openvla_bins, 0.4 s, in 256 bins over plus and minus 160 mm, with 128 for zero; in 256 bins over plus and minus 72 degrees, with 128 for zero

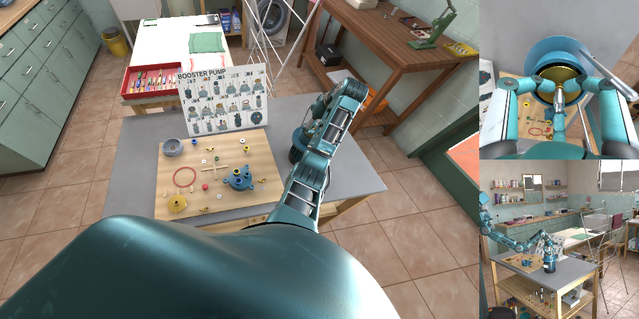R 294 -111 716, 0 54 84, -2 84 -54, 16, tips 0 -16 136, 14 8 136, -15 9 136. Base. Head 34 57. Camera 737, 0 -54 -84

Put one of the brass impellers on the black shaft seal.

128 129 129 128 128 128 2 128 123 132 136 132 135 120 132 134 128 128 128 128 128
